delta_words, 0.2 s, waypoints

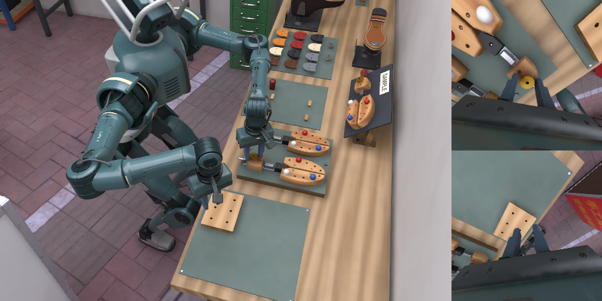R -46 928 647, 0 100 0, -88 0 -48, 26. L 87 998 882, 0 100 0, -96 0 -27, 35. Base. Camera 1058, 0 74 67, 100 1 0

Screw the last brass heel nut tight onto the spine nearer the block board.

R right 0 L up 1 ccw 29 B500500500
